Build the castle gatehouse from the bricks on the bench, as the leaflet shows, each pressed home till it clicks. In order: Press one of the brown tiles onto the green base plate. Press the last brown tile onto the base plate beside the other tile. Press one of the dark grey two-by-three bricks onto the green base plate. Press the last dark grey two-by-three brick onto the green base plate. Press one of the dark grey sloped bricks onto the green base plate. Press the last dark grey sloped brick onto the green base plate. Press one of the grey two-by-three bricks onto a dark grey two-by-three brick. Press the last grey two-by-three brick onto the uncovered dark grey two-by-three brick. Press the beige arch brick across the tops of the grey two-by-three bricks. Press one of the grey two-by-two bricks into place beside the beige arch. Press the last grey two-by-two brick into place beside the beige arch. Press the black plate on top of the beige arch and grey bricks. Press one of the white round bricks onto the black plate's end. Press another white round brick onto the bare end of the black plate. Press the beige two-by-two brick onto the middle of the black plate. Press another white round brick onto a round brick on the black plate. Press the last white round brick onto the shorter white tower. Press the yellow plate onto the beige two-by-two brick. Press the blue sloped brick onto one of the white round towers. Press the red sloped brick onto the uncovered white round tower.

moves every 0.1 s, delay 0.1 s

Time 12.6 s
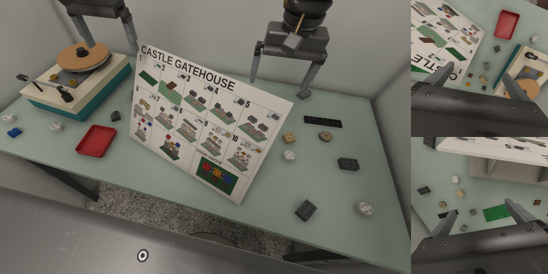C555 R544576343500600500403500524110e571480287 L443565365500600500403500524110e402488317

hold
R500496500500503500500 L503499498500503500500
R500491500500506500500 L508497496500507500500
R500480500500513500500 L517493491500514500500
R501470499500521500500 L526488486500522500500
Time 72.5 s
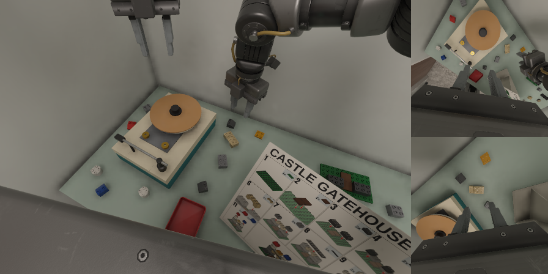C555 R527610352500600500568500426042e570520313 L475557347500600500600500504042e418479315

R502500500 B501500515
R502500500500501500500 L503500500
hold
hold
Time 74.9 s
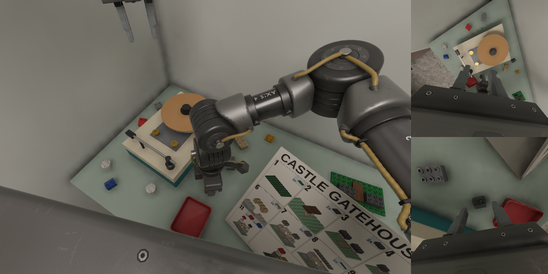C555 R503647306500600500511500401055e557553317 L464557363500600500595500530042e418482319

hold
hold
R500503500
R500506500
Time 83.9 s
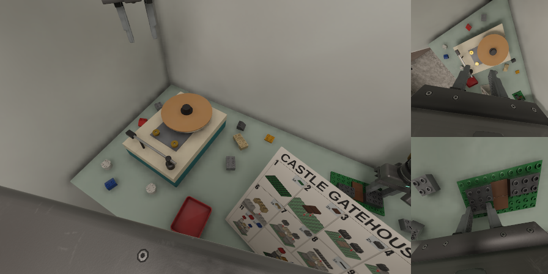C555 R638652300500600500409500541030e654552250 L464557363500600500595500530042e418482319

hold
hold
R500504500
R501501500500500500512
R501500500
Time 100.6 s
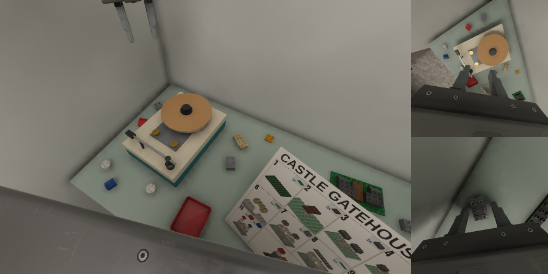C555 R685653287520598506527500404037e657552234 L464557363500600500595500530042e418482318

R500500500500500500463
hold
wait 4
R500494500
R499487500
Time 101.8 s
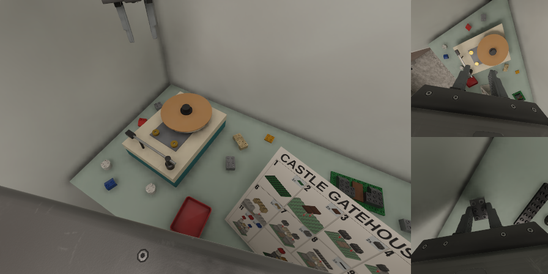C555 R681643288520598505522500402030e657548231 L464557363500600500595500530042e418482318

R452490505499518500500
R444495507499521500500
R439499507499523500500
R439500507500523501500e493497533
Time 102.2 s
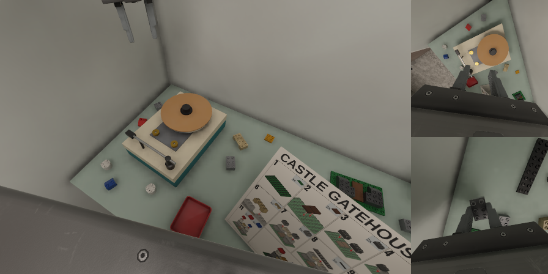C555 R661640290521598499496500400030e656548237 L464557363500600500595500530042e418482318

R438500507500523501500e491492540 Le500500500
R440500506500523501500e487486545
R449502504499519500500e487490541
R461505504499515501500e488496533
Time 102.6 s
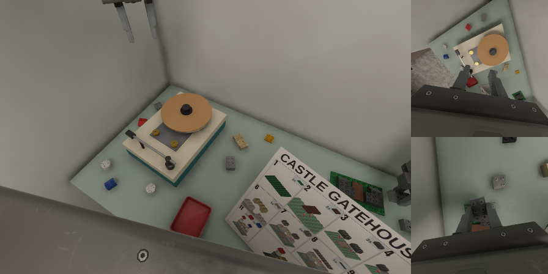C555 R639641293520598494467501406030e653544253 L464557363500600500595500530042e418482318

R476507502500509501500
R489507501
R497505499500501500500
hold
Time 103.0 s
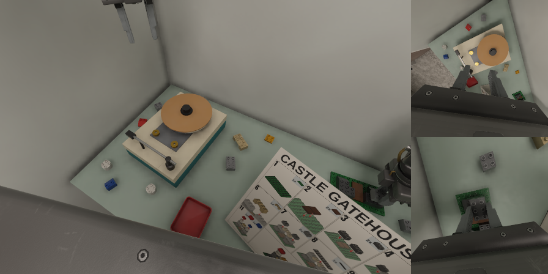C555 R633643293519598492459500409030e650545258 L464558363500600500595500530042e418482319

hold
hold
hold
R500501501
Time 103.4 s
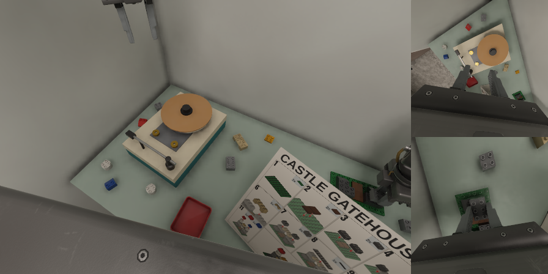C555 R633643293519598491459500409030e651545258 L464558363500600500595500530042e418482318

hold
R500503501
R499504501
R499505501
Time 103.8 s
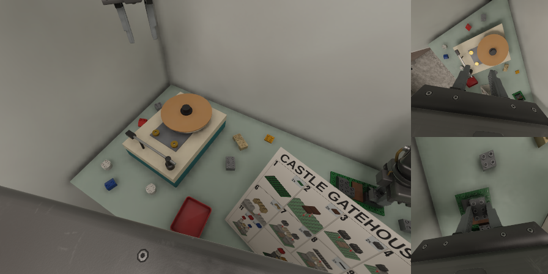C555 R633644294519598491459500409030e650546259 L464558363500600500595500530042e418482318

R500505500
R501504500
R500503500
hold
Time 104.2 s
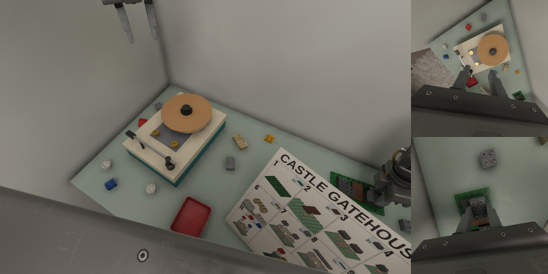C555 R633646294519598491459500409030e650547259 L464558363500600500595500530042e418482319

hold
R500501500
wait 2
R500499500
R500498500
R500498499
R500499499
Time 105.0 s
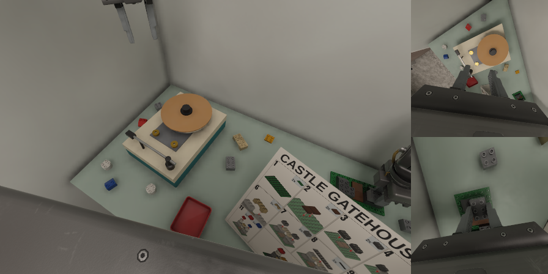C555 R632646294519598491459500409030e650547259 L464558363500600500595500530042e418482318

R500501499
R500503500
R500505500
R500508500
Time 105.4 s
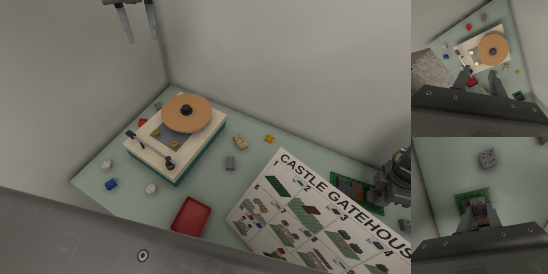C555 R633646294519598491459500409030e650547259 L464558363500600500595500530042e418482319

R500511500
R500513500
R500512500
hold
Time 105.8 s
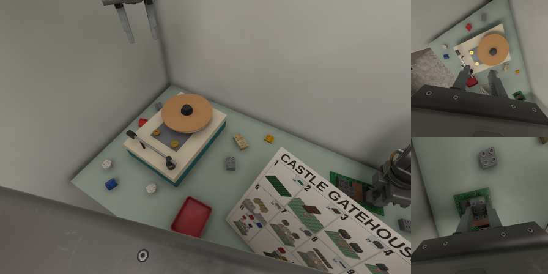C555 R633647294520598491459500409030e651548260 L464558363501600500595500530042e419482319

hold
R500506500
R500501499500501501512
R500500500
hold
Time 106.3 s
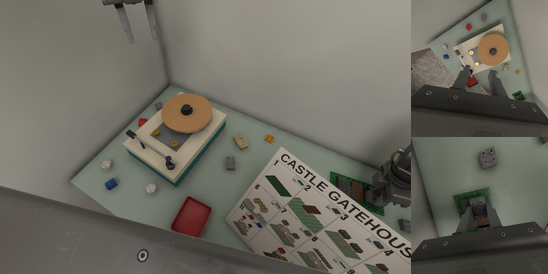C555 R633647294519598491459500409031e650547259 L464558363500600500595500530042e418482318

hold
R500499499
hold
hold
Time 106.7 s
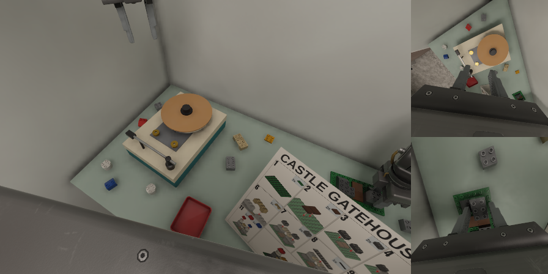C555 R633647294519598491459500409042e650548259 L464557363500600500595500530042e418482319

hold
hold
hold
R499494500
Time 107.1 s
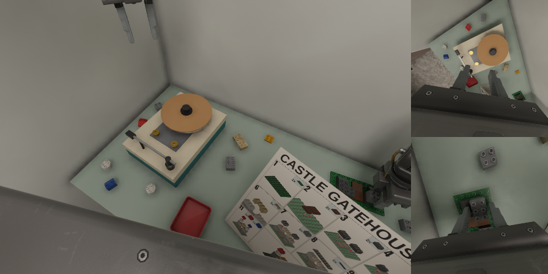C555 R633647294519598491459500409042e650548259 L464558363500600500595500530042e418482318

R499488500500499500500
R496481502500497500500
R490478505500495500503e498481504
R477481511501488501500e491482516
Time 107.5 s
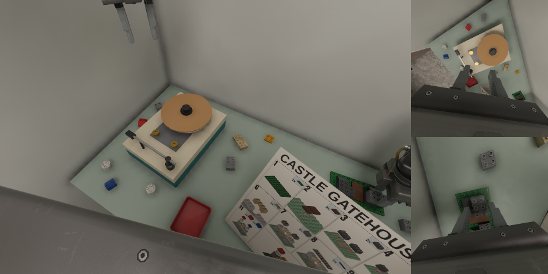C555 R631641294519598492462500408042e650544259 L464558363500600500595500530042e418482319

R464488517501482502500
R453496522500476503500
R448500525500474503500
R446502526500472503500
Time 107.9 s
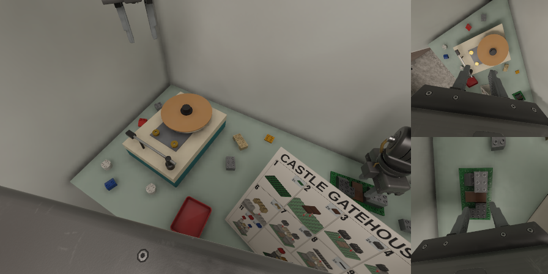C555 R615638302517598498490500401045e644541271 L464557363500600500595500530042e418482318

R445502526500472503504
R445502525500472503500e468499540
R446502524499473503500
R446502525499473503500
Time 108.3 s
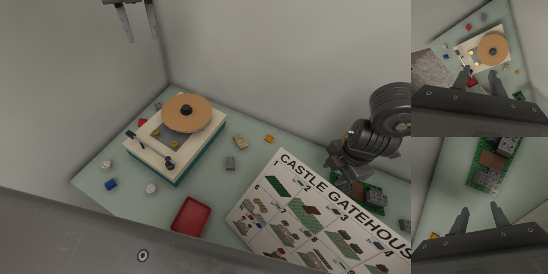C555 R594638313513599504528500404049e632541287 L464557363500600500595500530042e418482318

R446502525499473503503
R446502525499472503500
R446502524498472503500e461502529
R446502524498472503500e459500527
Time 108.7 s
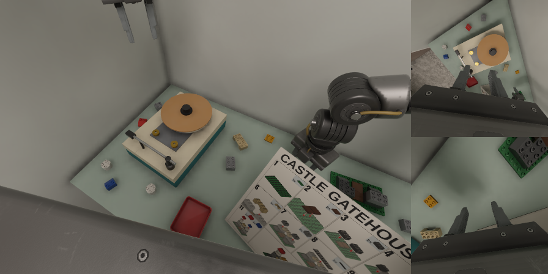C555 R573639323508600505561499421052e617542300 L464557363500600500595500530042e418482318

R445501524498473503503e458500525
R446502522498473502500e456501523
R446503517498473502500e454501521
R445504508498472502500e453504518
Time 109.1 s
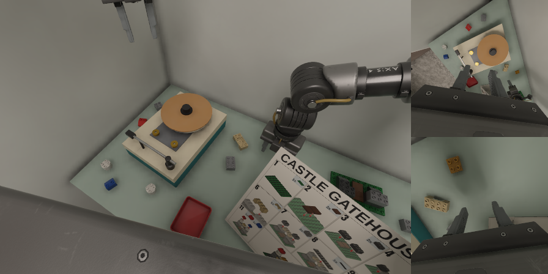C555 R552640331503600504586499449055e599542309 L464557363500600500595500530042e418482318

R445504500498473502500e454503515
R445507492497473501500e455507513
R449507490498475501500e455506510
R459510490498481501500
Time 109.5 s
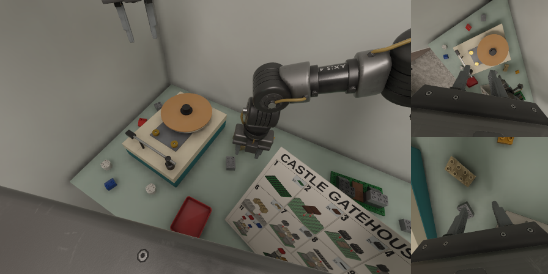C555 R530642330501600501599500483055e581544315 L464557363500600500595500530042e418482318

R472511494499487501500
R486511497499493500500
R495509499500497500500
R500505500
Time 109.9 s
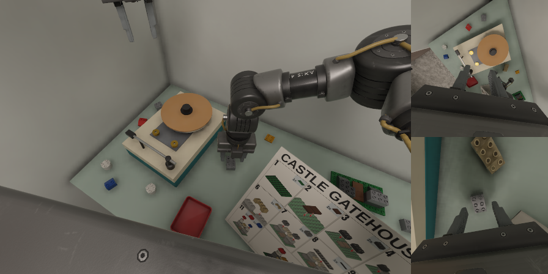C555 R523646328500600500600500495055e574547316 L464557363500600500595500530042e418482318

hold
hold
hold
R500503500
R500506500
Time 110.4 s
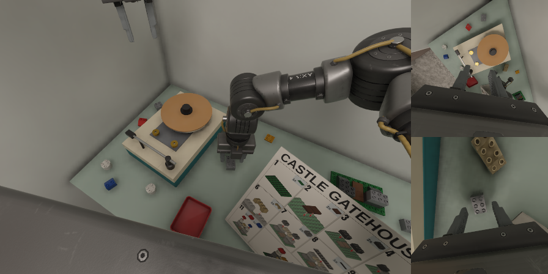C555 R523647329500600500600500495055e574547316 L464557363500600500595500530042e418482318

R500511500
R500514500
R500513500
R500509500
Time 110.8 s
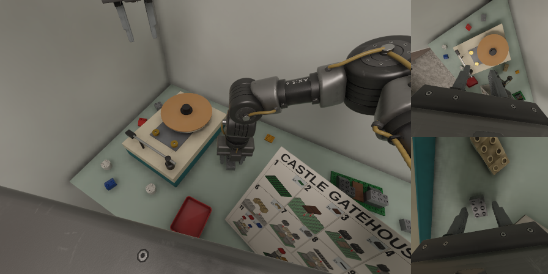C555 R523652329500600500600500495055e573551316 L464557363500600500595500530042e418482318

R500505500
hold
hold
hold
R500499500500500500460
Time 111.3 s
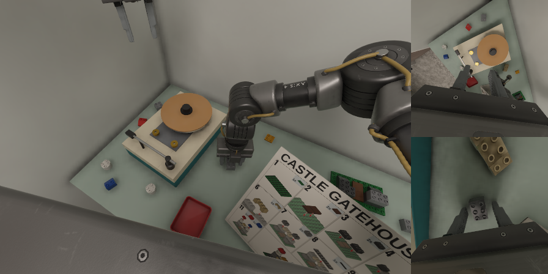C555 R523653329500600500600500495055e573552316 L464557363500600500595500530042e418482318

R500499500500500500460
R500500500500500500460
R500500499500500500460
hold
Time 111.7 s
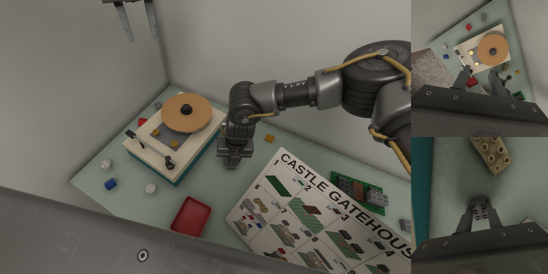C555 R523653329500600500600500495030e573552316 L464557363500600500595500530042e418482318

hold
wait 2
R500495500
R501488500
R503478500500502500500
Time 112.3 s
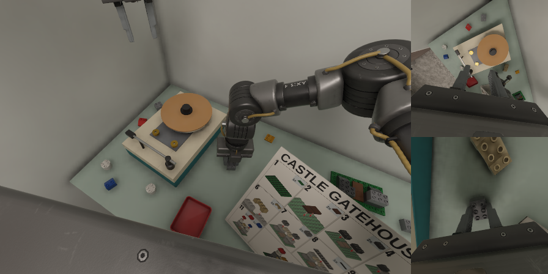C555 R523651329500600500600500495030e574551316 L464557363500600500595500530042e418482318

R508472500500505500500
R520474500500512500500
R534481499500519500500
R548489499500526500500
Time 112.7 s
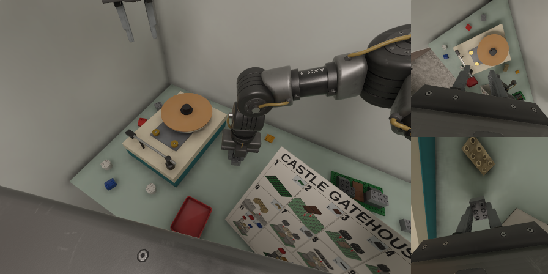C555 R530642328500600500598500481030e582544315 L464557363500600500595500530042e418482318

R557494499500531500500e551494486
R561496499499534500500
R560497499499534500500
R560497498500534500500
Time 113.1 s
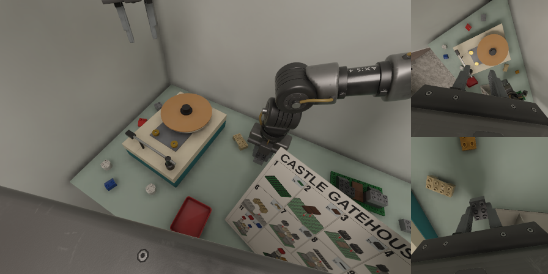C555 R552640328500600500581500441030e603543308 L464557363500600500595500530042e418482318

R559497496500534500500
R558497491500534500500
R556497485500533500500
R554497477500533499500e545496464
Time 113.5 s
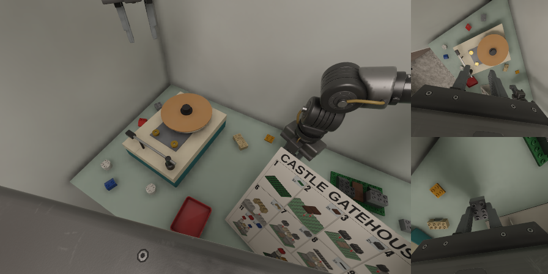C555 R575639324499600500546500411030e622544296 L464557363500600500595500530042e418482318

R553496472500534499500
R552496470500534500500
R552497470499534500500
R551497470499533500500
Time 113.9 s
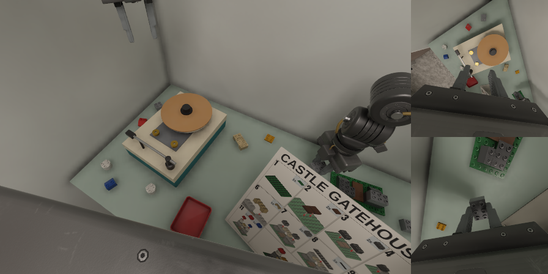C555 R595637313500600500501500400030e639543279 L464557363500600500595500530042e418482318

R550498470499532500500
R542500475500527500500e524499458
R532504480500521499500e517502468
R518506489500513499500e508502484
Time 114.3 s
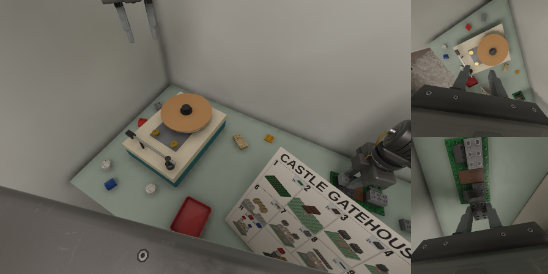C555 R612638303500600500465500406030e649544262 L464557363500600500595500530042e418482319

R509507495e503505493
hold
R500502500
hold
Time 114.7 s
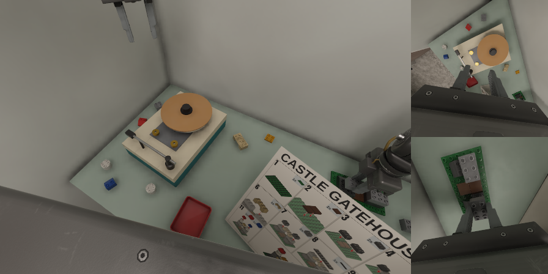C555 R614639301500600500460500409030e650544260 L464557363500600500595500530042e418482318

hold
hold
R500501500
R500504501
R500509501
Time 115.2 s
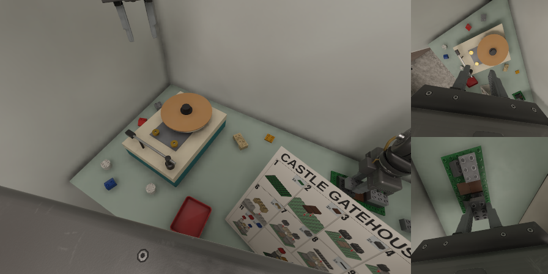C555 R614639302500600500460500408030e650545260 L464557363500600500595500530042e418482318

R500513500
R500513500
R500511500
R500508500
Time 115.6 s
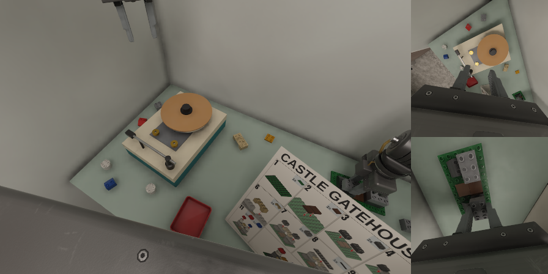C555 R614644302500600500460500408030e649548261 L464557363500600500595500530042e418482318

R500504500
R500502500
hold
hold
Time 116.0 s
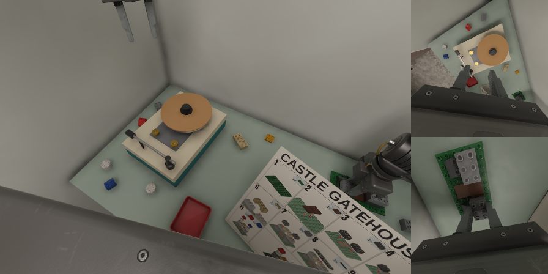C555 R614646302500600500460500408030e649548261 L464557363500600500595500530042e418482318

R500504500
R500507500
R500509500
R500512500
hold
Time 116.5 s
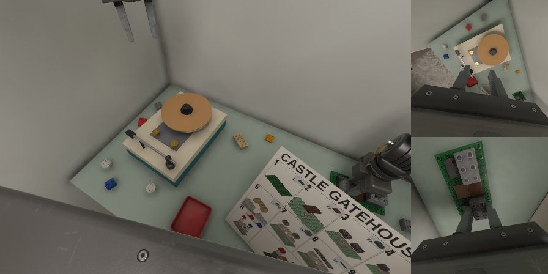C555 R615647302501600500460500408030e650549262 L464557363500600500595500530042e418482319

hold
hold
R500505499
R500501499500500500512
R500500499
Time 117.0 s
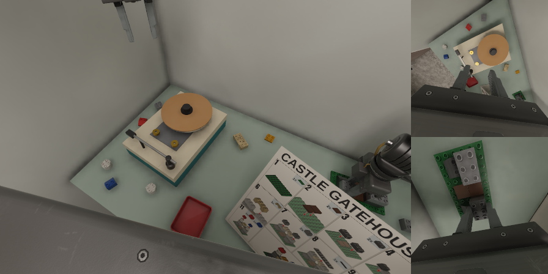C555 R615646302500600500460500408030e649549262 L464557363500600500595500530042e418482318

hold
hold
hold
hold
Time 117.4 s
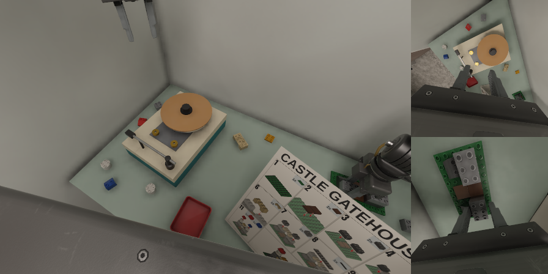C555 R614646302500600500460500408042e649549261 L464557363500600500595500530042e418482318

R500500501
hold
hold
hold
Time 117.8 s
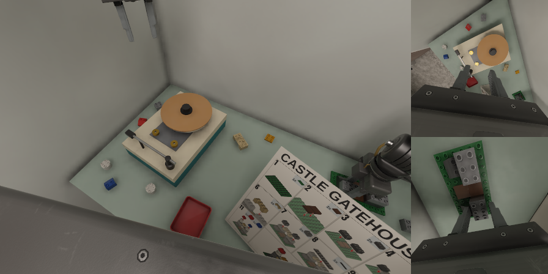C555 R614646302500600500460500408042e649549261 L464557363500600500595500530042e418482318

R500494500
R499488500
R496481502500497500500
R491478505500493501500
R481482512500484500500e492486517
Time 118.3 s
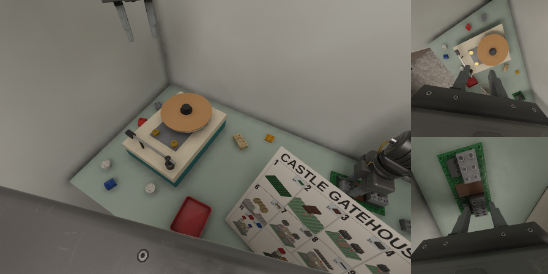C555 R613641302500600500462500408042e649546262 L464557363500600500595500530042e418482318

R470490518500475500503e483489531
R461497523500467500500
R457502526500464500505
R456503527500463500500
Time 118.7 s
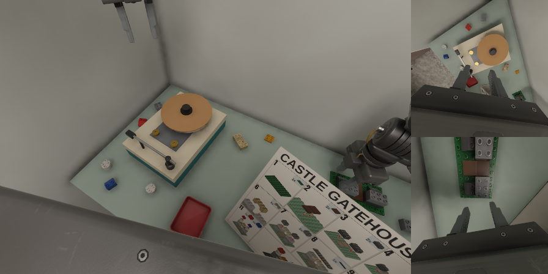C555 R602638310500600500496500400047e641543275 L464557363500600500595500530042e418482318

R456503527500463500500
R456503526500462500500
R455503526500462500500e461499538
R455503527500462500500e459497536
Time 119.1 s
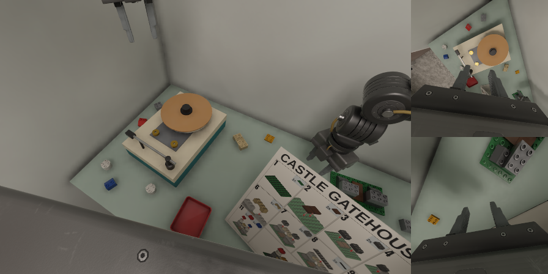C555 R584639320500600500546500411047e627544292 L464557363500600500595500530042e418482318

R456503527500463500504e458496533
R455503527500462501500
R456503526500462500505
R456503526501462500500
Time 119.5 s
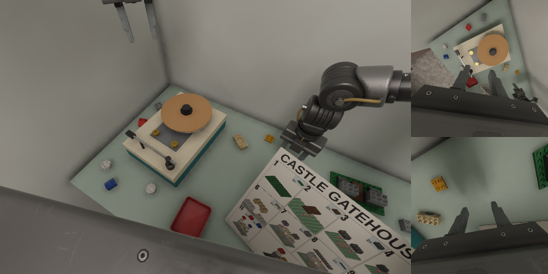C555 R567641331500600499584500445052e610543304 L464558363500600500595500530042e418482318

R457503526501463500500
R456503526500462501500
R457503527500463500503
R457503526501463500500
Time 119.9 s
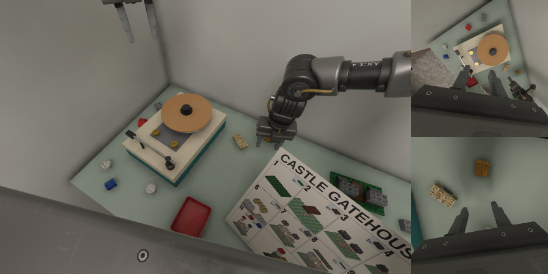C555 R550642342500600499600500493055e591543312 L464557363500600500595500530042e418482318

R460504524501466500500
R468507519500473501500
R478510513500481501500
R490510506501490500500
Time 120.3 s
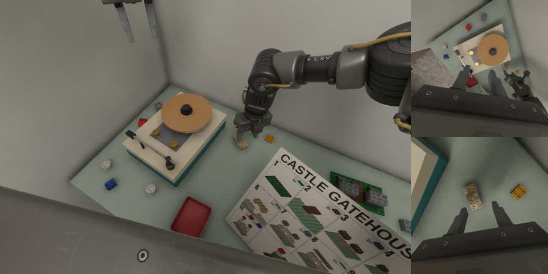C555 R536645351500600499594500534055e576545316 L464557363500600500595500530042e418482318

R496508503
hold
hold
hold
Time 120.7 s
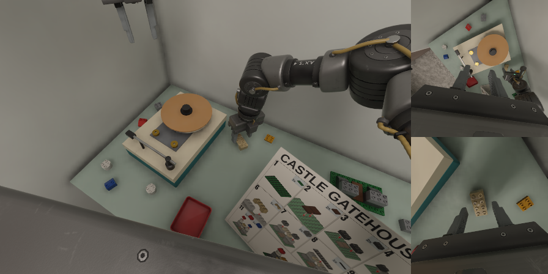C555 R534647352500600500592500540055e574546316 L464557363500600500595500530042e418482318

R500503499
R501506500
R501511500
R500514501500501500500e495508502
